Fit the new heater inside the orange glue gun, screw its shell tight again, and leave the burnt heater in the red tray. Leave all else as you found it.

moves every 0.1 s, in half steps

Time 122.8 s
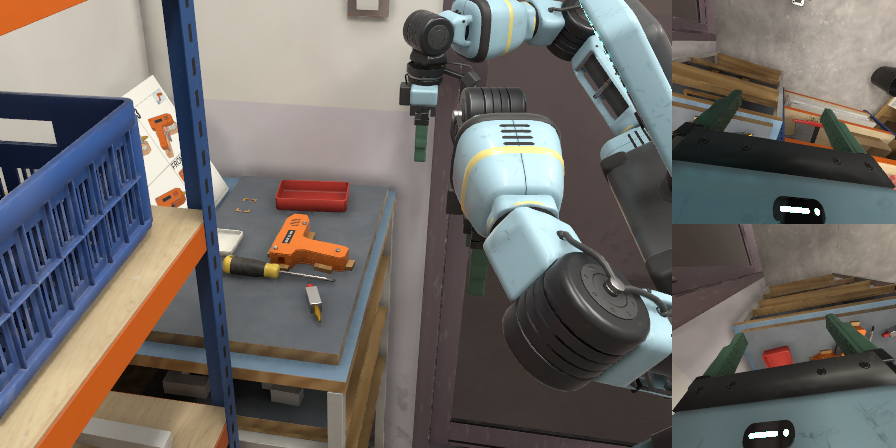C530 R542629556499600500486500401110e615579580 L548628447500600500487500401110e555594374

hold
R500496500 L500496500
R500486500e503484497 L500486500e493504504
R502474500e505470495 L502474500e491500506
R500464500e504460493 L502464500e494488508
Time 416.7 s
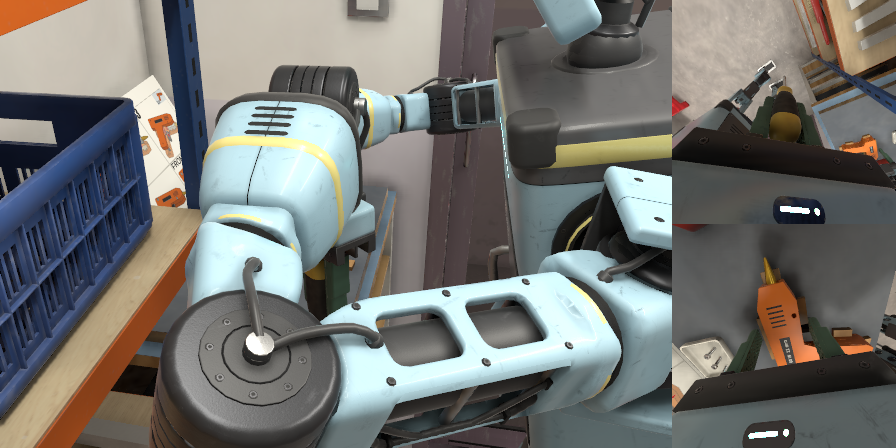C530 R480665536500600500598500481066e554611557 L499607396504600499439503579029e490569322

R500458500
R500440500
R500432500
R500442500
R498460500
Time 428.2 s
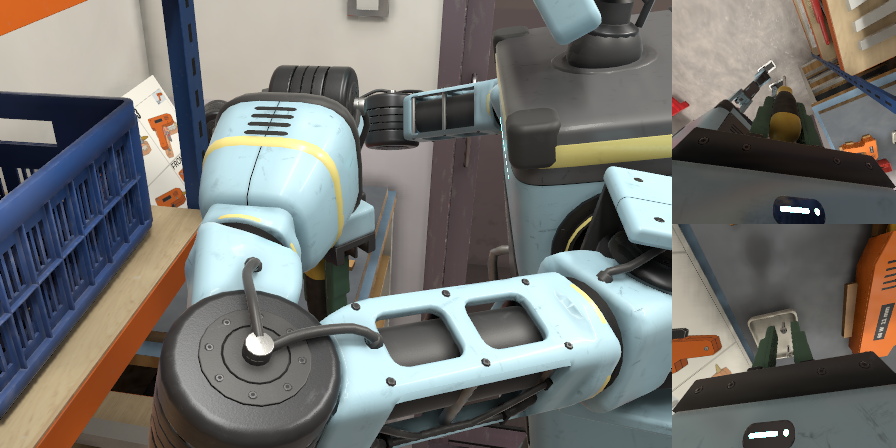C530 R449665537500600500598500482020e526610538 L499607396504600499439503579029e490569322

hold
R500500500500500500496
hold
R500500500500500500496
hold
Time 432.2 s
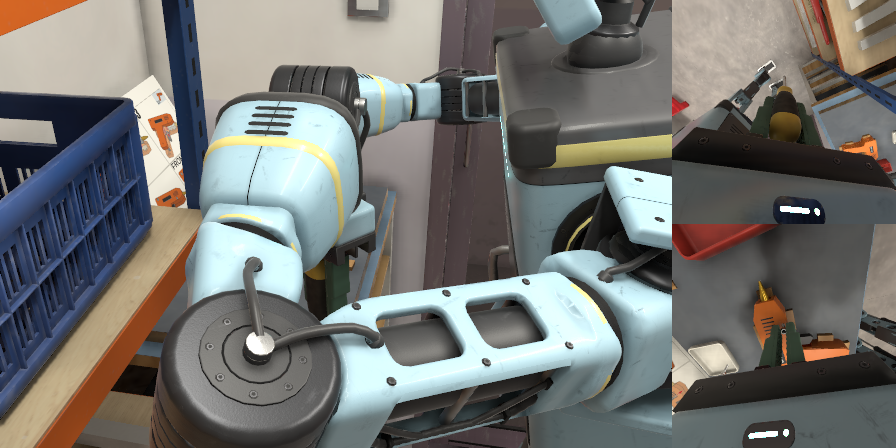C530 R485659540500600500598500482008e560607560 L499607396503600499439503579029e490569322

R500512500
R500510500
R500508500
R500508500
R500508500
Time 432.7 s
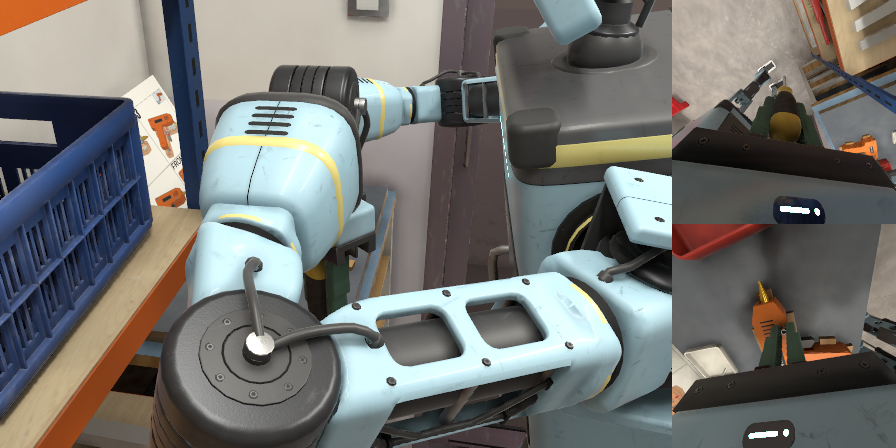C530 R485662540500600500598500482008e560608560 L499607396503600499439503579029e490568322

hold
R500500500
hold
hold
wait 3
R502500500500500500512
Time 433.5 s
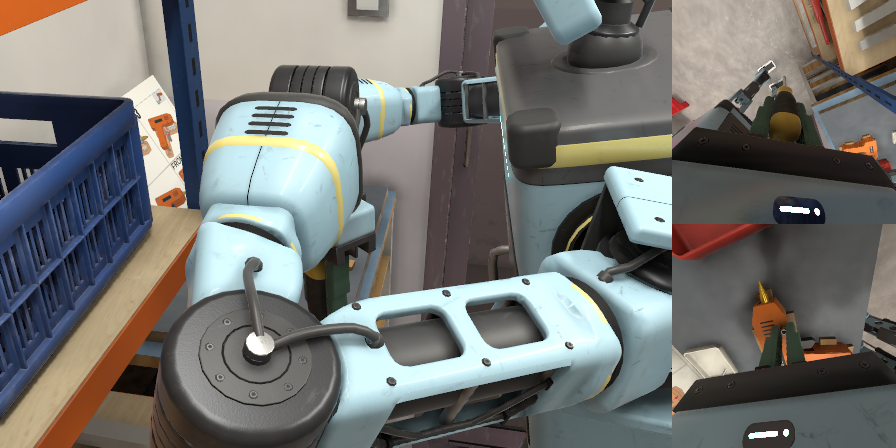C530 R485662540500600500598500482008e560608560 L499607396503600499439503579029e490569322

hold
hold
hold
R500498500
R500490500
R496482499
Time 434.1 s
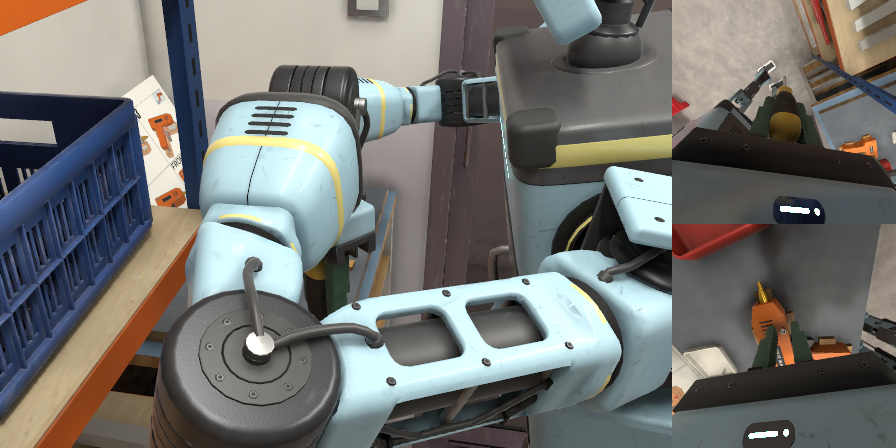C530 R485661540500600500598500482020e560608560 L499607396504600499439503579029e490569322

R483478496
R464480488
R437488478
R412498470
R399502465
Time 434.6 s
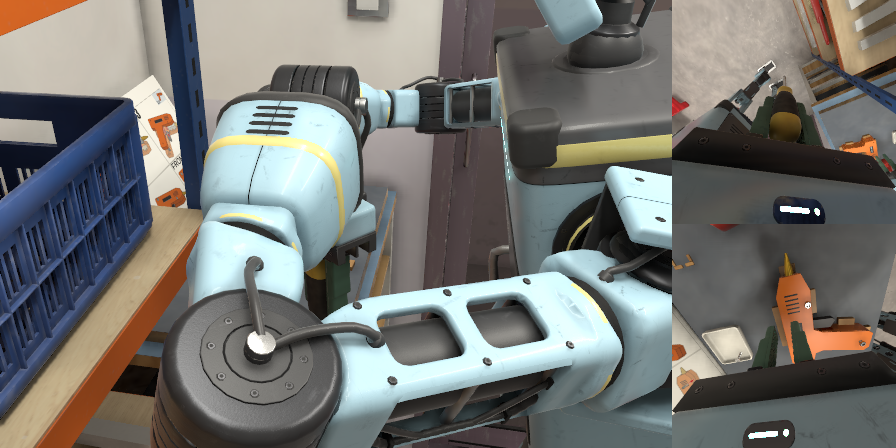C530 R472657536500600499598499482020e547611553 L499607396503600499439503579029e490568322

R394500464
R403500466
R419500471
R444504481
R467506490
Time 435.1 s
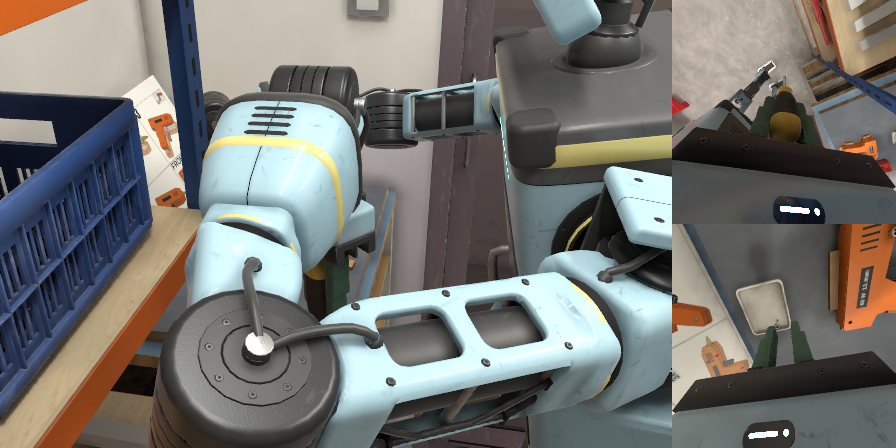C530 R449658527501600499598499482020e525610537 L499607396503600499439503579029e490568322

R484506496
hold
hold
hold
hold
R500514500
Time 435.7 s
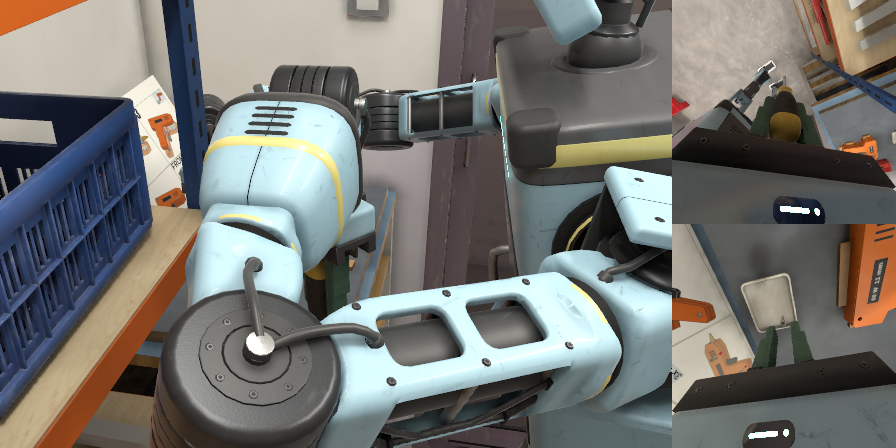C530 R447658527500600500598500482020e523609536 L499607396503600499439503579029e490569322

R498526500500498502500
R500530500
R500522500
R500514500
hold
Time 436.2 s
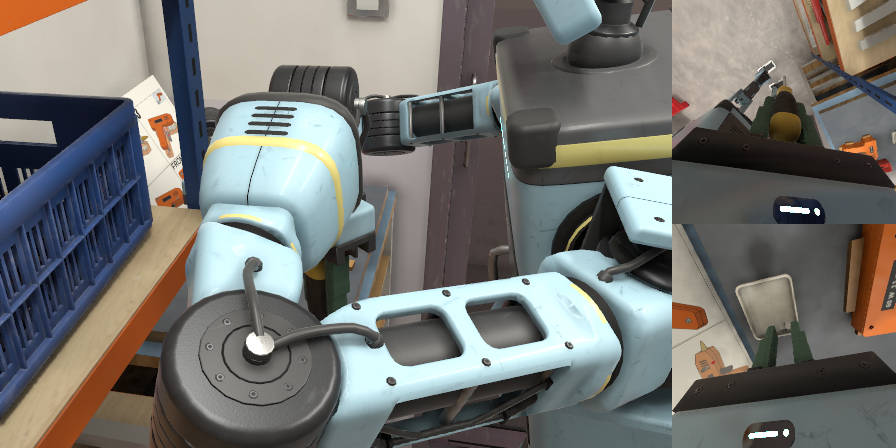C530 R447664527500600500598500483020e524612535 L499607396504600499439503579029e490569322

hold
R500500500500500500496
hold
R500500500500500500496
hold
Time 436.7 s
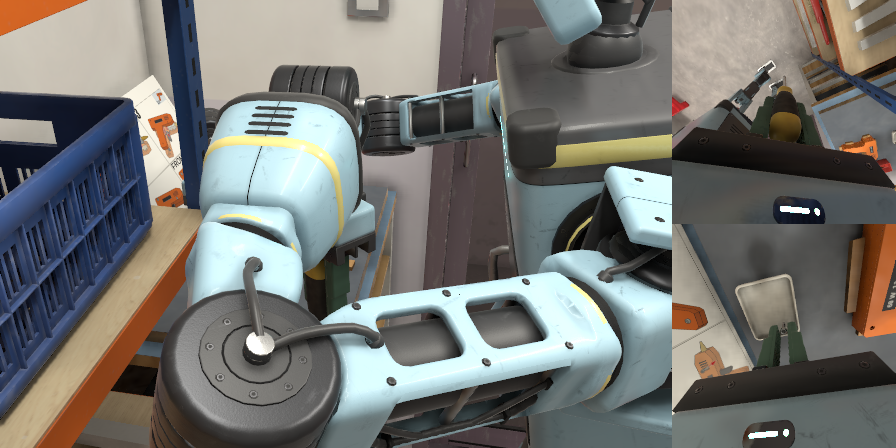C530 R447665527500600500598500483012e524612535 L499607396503600499439503579029e490568322

R500498500500500500497
hold
R500500502500500500497
hold
hold
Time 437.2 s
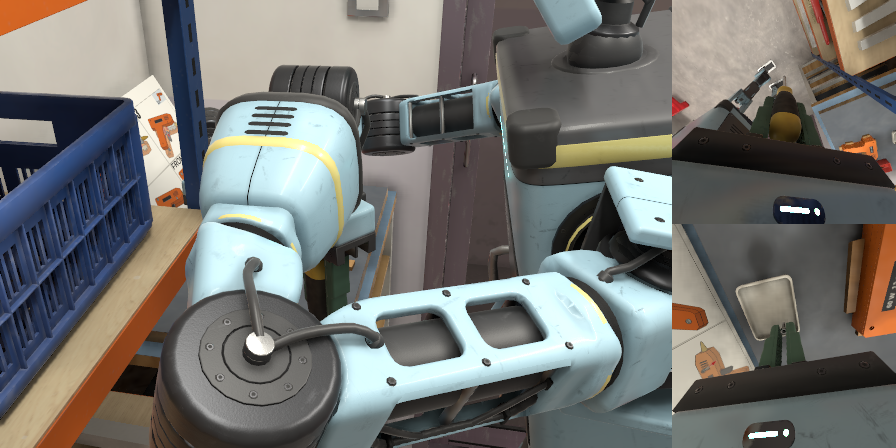C530 R447665527500600500598500483008e524612535 L499607396503600499439503579029e490569322

hold
R500488500
R500474498
R505460497
R517454494
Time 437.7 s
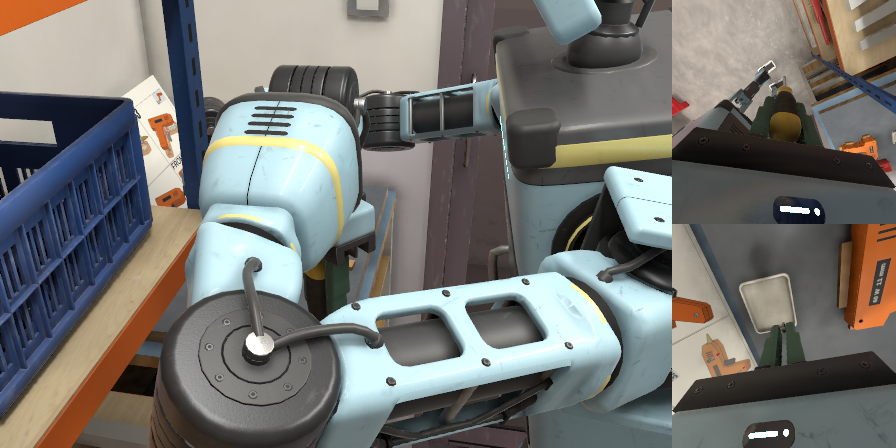C530 R448658526499600500598501483008e524610536 L499607396504600499439503579029e490568322

R550464484
R582480472
R599492465
R595498466500500498500
R570508474
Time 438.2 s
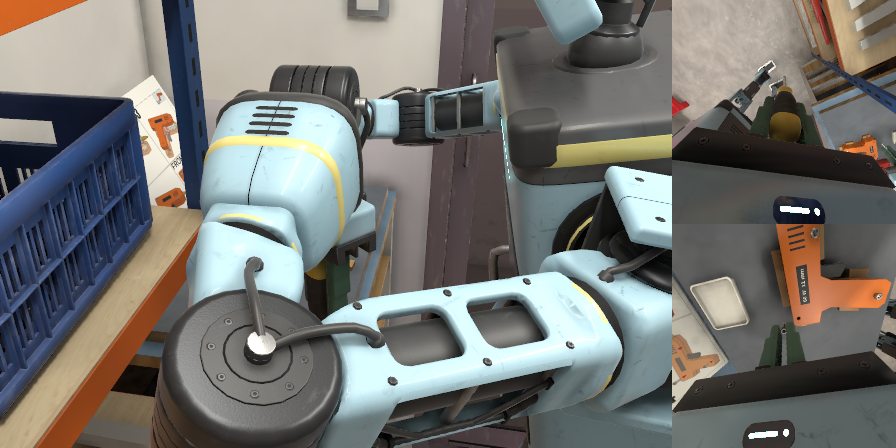C530 R469654519499600501598501483008e538613547 L499607396504600499439503579029e490569322

R541512484
R518510491
hold
hold
R500500500
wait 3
R500502500
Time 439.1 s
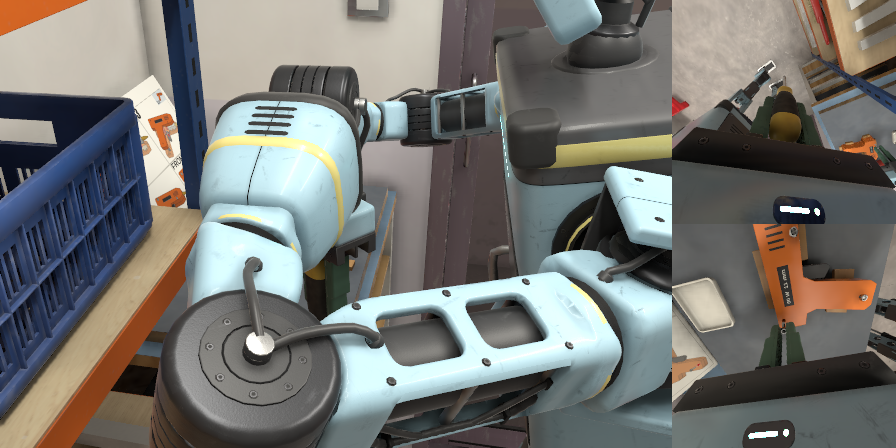C530 R473656517500600500598500483008e542614549 L499607396503600499439503579029e490568322

R500506500
R502508500
R502508500
R500508502
R500506502
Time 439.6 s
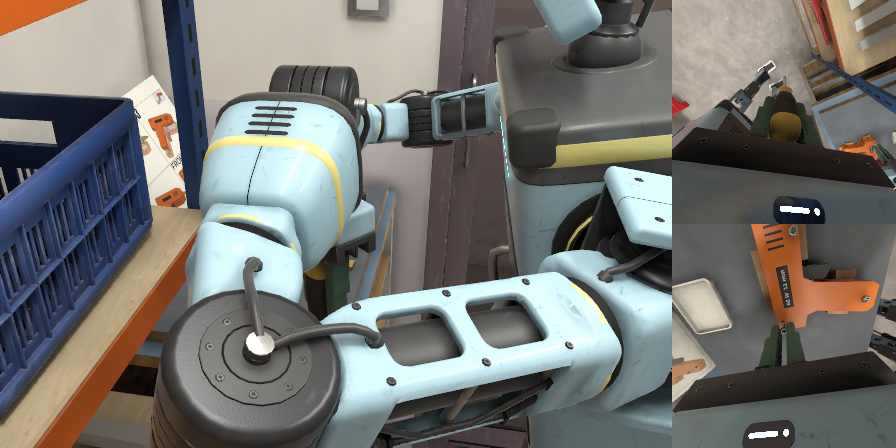C530 R473657517500600500598500483008e543615549 L499607396503600499439503579029e490569322

R500506500
R500508500
R500510500
R500510500
R500510500
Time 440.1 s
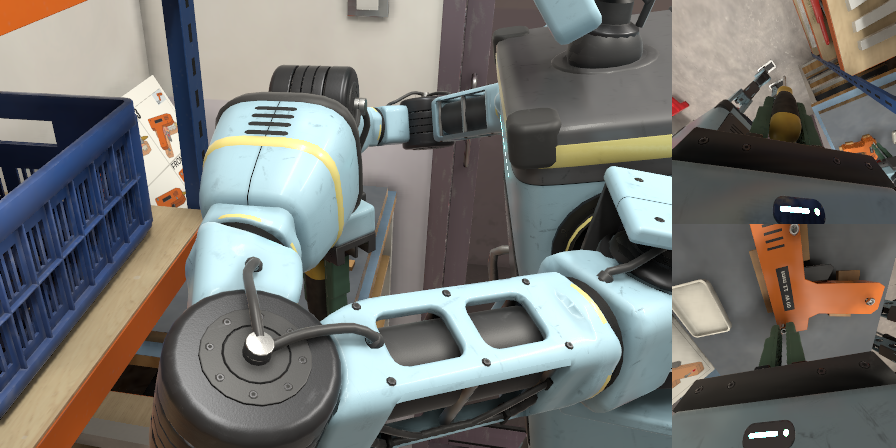C530 R473660518500600500598500483008e543615549 L499607396503600499439503579029e490569322

R500510500
R500510500
R500508498
R500506500500500500505
R500504500
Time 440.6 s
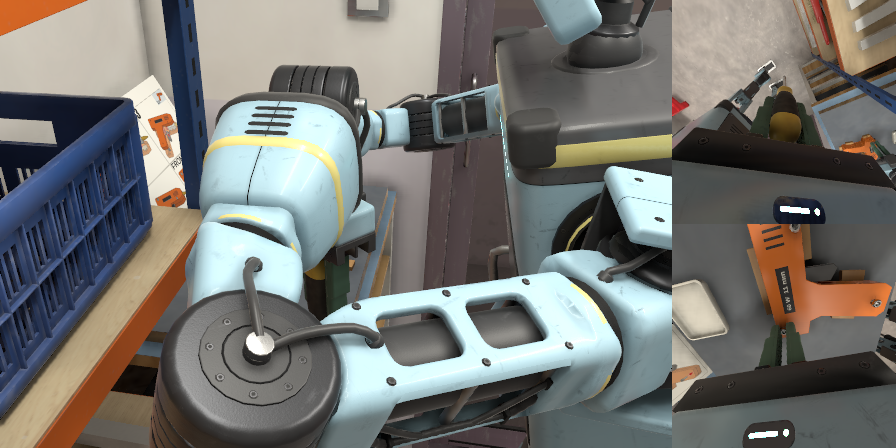C530 R473662517500600500598500483008e543616549 L499607396503600499439503579029e490568322

R500500500
hold
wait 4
R500500500500500500512
hold
hold
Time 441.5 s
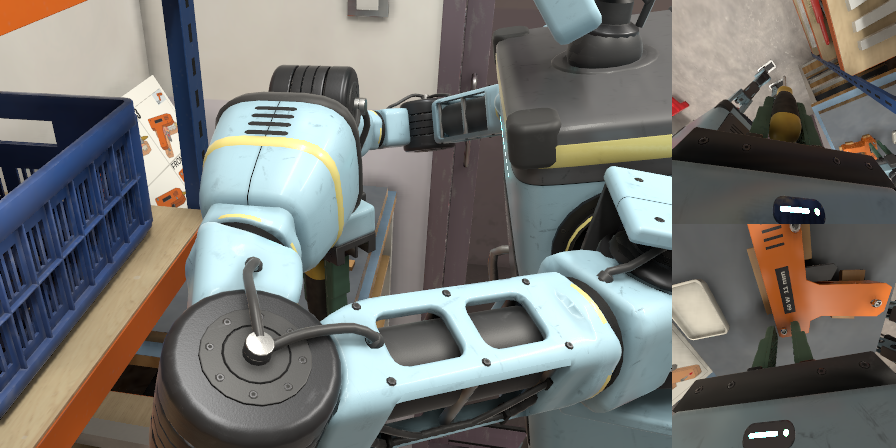C530 R473662517500600500598500483020e543616549 L499607396503600499439503579029e490569322

hold
R500498500
R500488500
R500476500
R500460500
R503446495496496501532
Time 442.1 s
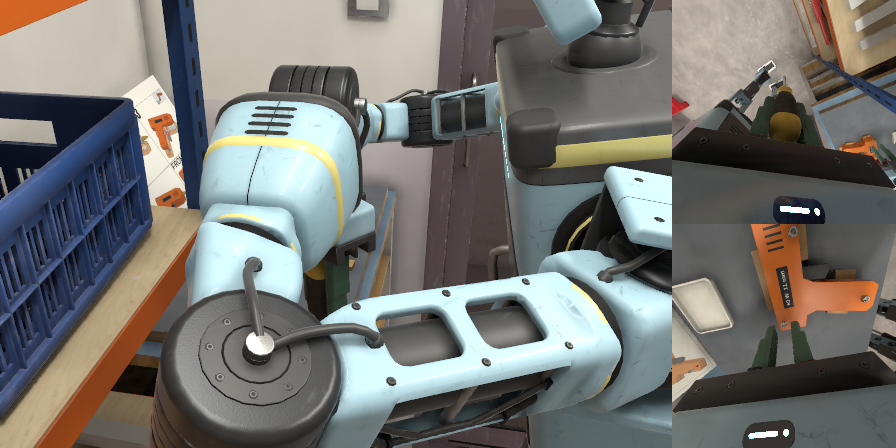C530 R473655517499600500599500483020e543614549 L499607396503600499439503579029e490569322

R507438478488482503500
R511442460479466507500
R514460447472454513500
R518476440469450516500
R520482437470448520500
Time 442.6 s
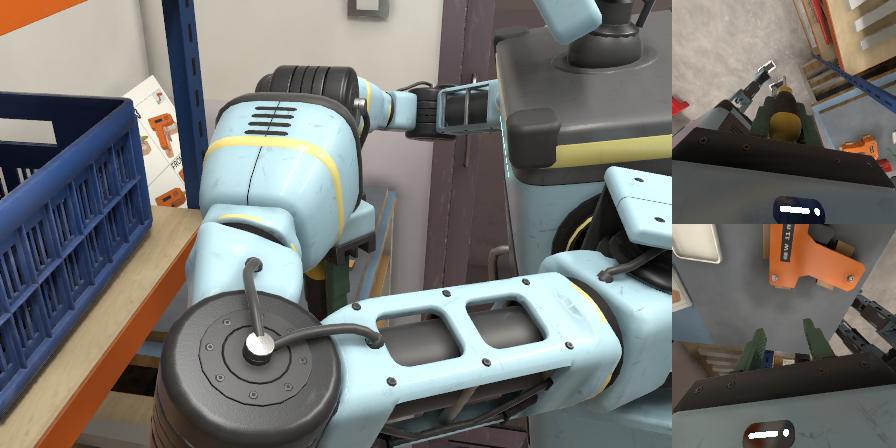C530 R477644504493597476597512519052e545612552 L499607396504600499439503579029e490569322

R518482438471450524500
R518482438471452526500
R518482438472452528500
R518480440473454531500
R518480440472456536500
